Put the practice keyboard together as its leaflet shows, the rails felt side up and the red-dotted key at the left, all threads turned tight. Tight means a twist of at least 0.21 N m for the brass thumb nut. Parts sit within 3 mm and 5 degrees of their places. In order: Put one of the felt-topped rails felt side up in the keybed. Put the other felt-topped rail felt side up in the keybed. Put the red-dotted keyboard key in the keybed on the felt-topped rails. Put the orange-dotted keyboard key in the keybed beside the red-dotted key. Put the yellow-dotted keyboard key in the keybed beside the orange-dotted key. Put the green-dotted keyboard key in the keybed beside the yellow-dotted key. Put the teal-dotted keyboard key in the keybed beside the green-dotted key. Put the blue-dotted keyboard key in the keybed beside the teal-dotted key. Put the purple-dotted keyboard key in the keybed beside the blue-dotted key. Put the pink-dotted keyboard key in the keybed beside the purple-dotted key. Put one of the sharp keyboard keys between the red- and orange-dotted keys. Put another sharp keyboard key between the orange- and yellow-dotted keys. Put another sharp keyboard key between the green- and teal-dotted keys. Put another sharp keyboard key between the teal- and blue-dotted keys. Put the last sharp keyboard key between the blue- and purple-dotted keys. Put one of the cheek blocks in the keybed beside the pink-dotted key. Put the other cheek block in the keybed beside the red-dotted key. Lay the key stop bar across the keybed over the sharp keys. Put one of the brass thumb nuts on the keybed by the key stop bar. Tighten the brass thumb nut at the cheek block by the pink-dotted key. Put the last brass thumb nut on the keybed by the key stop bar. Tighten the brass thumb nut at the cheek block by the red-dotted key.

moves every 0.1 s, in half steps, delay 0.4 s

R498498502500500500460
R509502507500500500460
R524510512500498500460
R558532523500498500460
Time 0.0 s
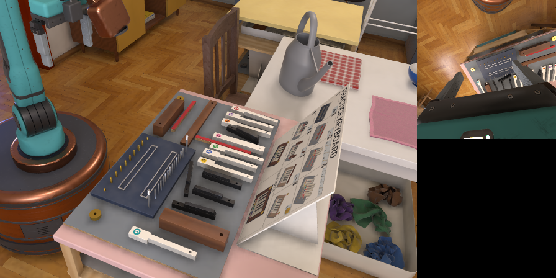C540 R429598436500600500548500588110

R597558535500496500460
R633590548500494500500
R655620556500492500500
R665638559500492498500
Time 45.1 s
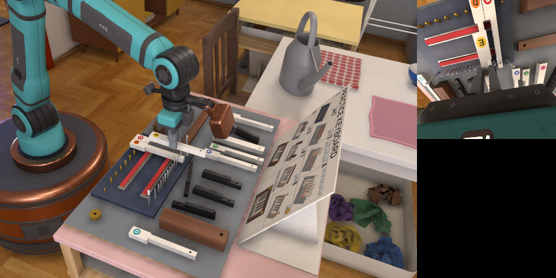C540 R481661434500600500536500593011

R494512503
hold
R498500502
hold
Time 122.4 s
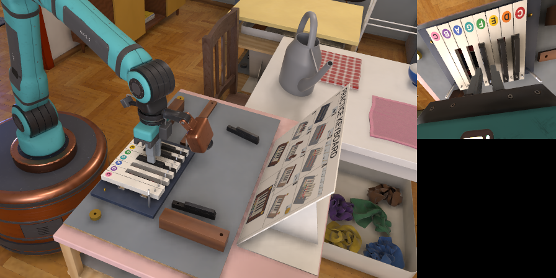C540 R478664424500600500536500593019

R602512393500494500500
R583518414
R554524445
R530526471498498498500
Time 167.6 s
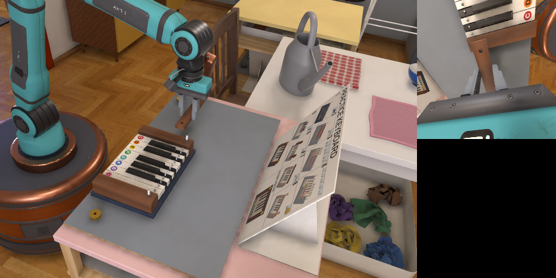C540 R496653455500600500407500537027

R454522353
R463522382
R471520409
R481522444
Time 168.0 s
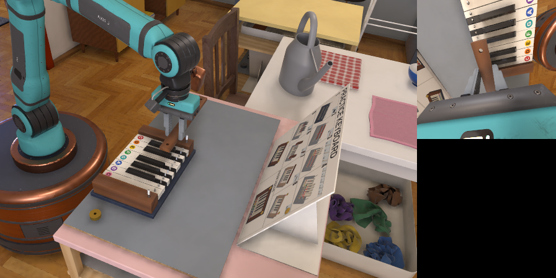C540 R486653424501600501407500537027

R489522471
R494518491
R498512500
R500506502
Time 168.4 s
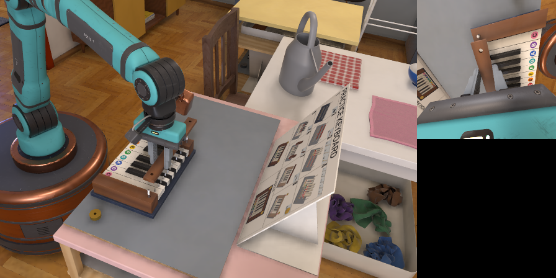C540 R481657406500600500407500537027

hold
hold
hold
hold
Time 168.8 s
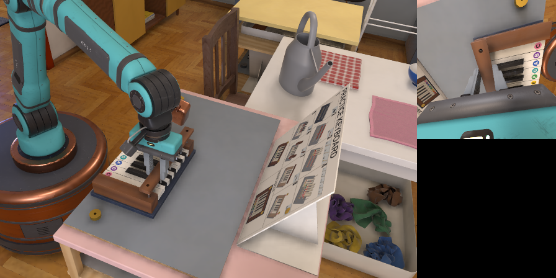C540 R480660405500600500407500537027

hold
hold
R501496504
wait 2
R501498504
R501500504500498502500
R501502504
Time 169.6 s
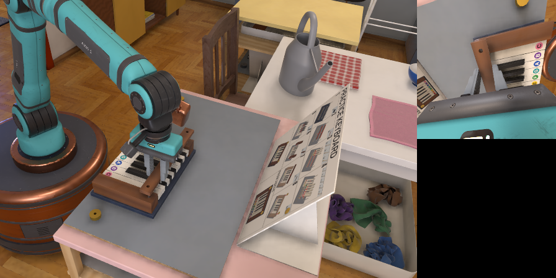C540 R481660405500600500407500537027

R499506504500498500500
R498508502
R498508502
R500510502
R500512502
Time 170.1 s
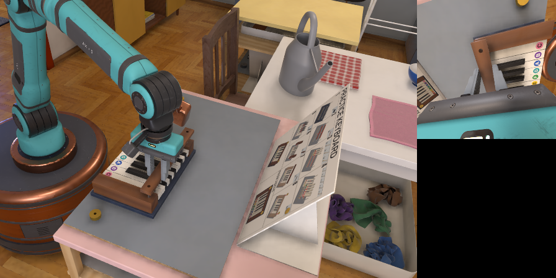C540 R481660405499600500407499536027

R498510502
R498510502
R498510502
R500510502
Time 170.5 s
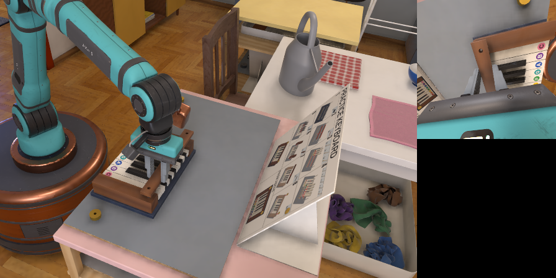C540 R481662405500600500407500536027

R500510502
R498510502
R499508504
hold
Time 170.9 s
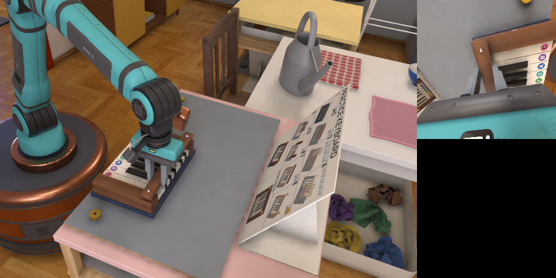C540 R481665405500600500407500536027

hold
hold
R500498502500500500511
hold
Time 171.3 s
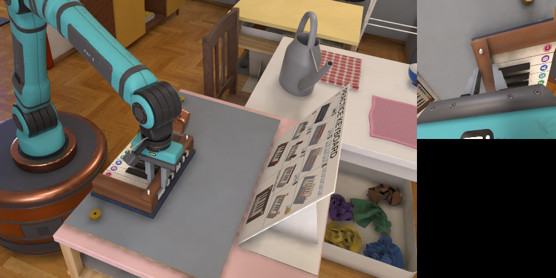C540 R481667405500600500407500536027

hold
R498496502
hold
hold
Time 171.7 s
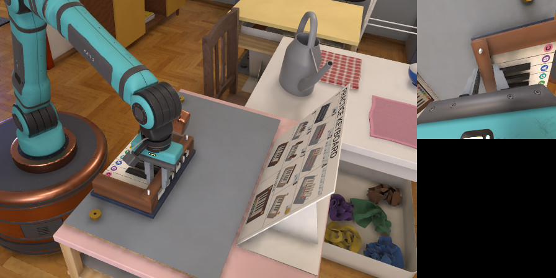C540 R481667405500600500407500536038

R498494502
R500486502
R498476502
R494460501
R485450496500496500500
R463452486500490500500
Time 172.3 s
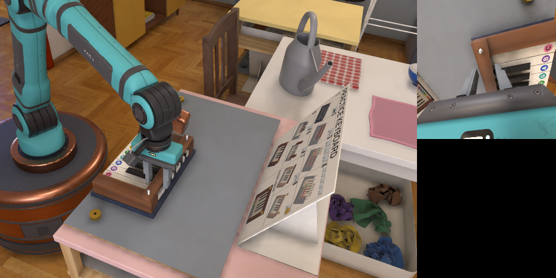C540 R481666405500600500407500536038

R439464473500482500500
R408476456500472500500
R384484444500464500500
R371494440500460500500
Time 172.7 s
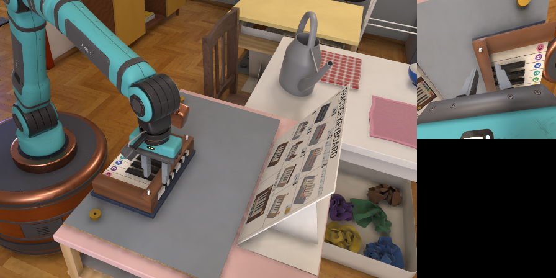C540 R479660404500600500406500534038

R373508441500460500500
R391534451498466500500
R417558461498474502500
R448564476498484502500
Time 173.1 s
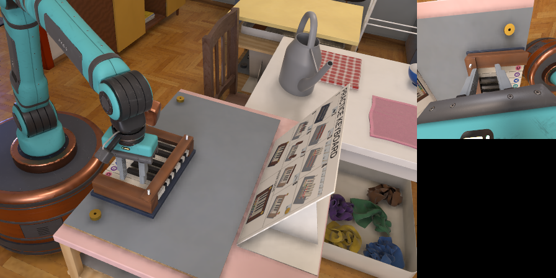C540 R459657395501600500401501513038

R472552488
R488532498
R494516501
R498508502
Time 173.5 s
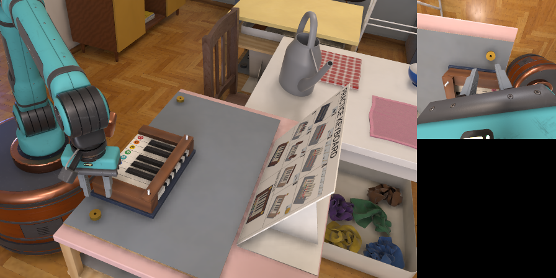C540 R446665388500600500400500499038

hold
hold
hold
R498510502
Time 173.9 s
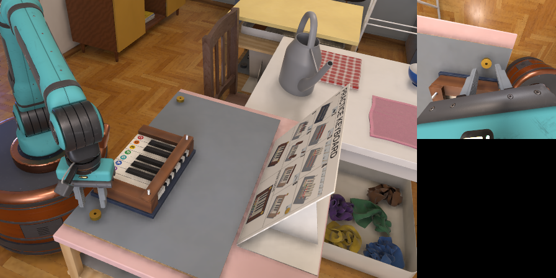C540 R445669388500600500400500498038

R498524502
R498540502
R500546502
R500542502
R500532502
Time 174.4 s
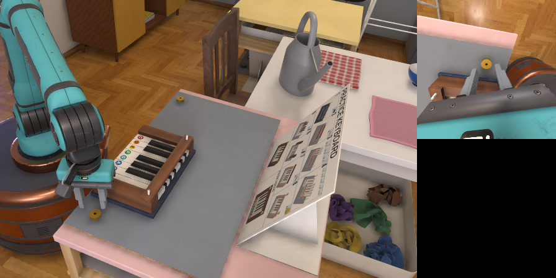C540 R445671388500600500400500498038

R498516502
R498506502
hold
hold
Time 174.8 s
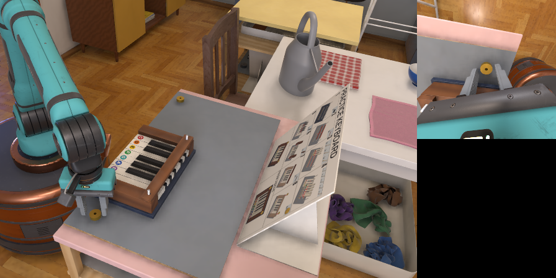C540 R445679388500600500400500498038

R500498502500500500462
hold
hold
hold
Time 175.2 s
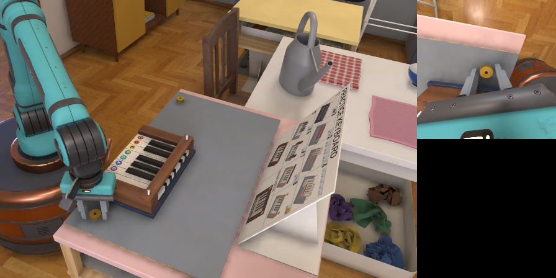C540 R445680388500600500400500498038

R498494502
R500482502
R505464503500498500500
R528432510500490500500
R557402517500480500500
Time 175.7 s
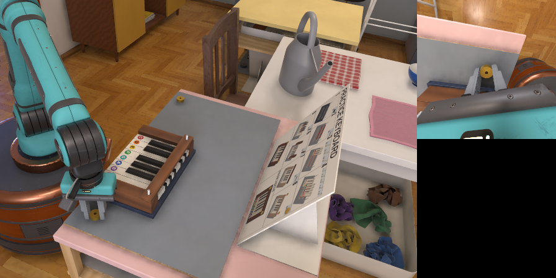C540 R445680388500600500400500498025

R601376526500466500500
R635374533500454500500
R641412534500452500500
R626464530500458498500
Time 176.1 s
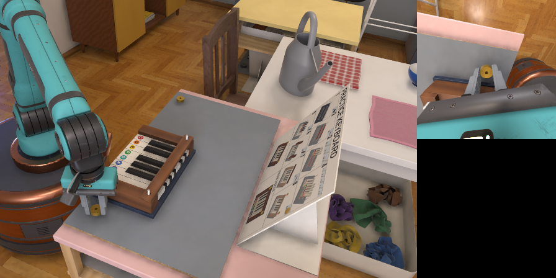C540 R449671388500600500400500494025

R587504523500470498500
R549522514
R520518509
R505512503
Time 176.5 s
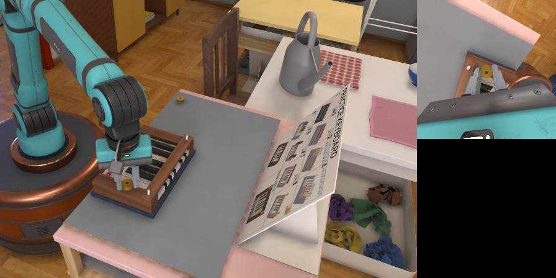C540 R470655393499600500405499469025

R500506502
hold
hold
hold
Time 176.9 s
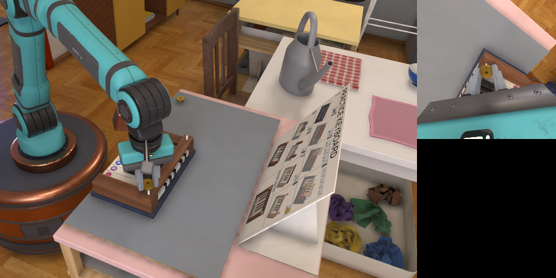C540 R477659395500600500407500462025

hold
R500498502
R500500500
R500504500
R500508502
R498510502
R499510504
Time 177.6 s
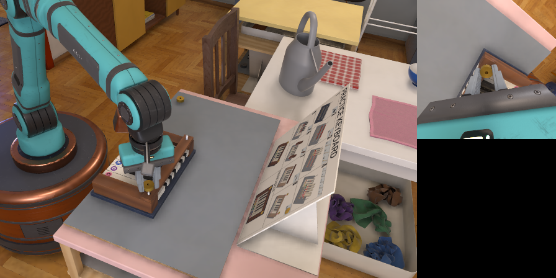C540 R477660395500600500407500462025

R498510502
R500510502
R500506502
hold
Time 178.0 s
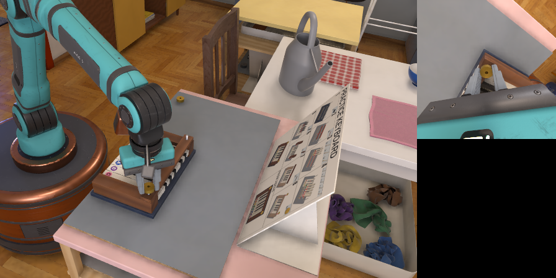C540 R477662395500600500407500462025

R498496502
hold
hold
hold
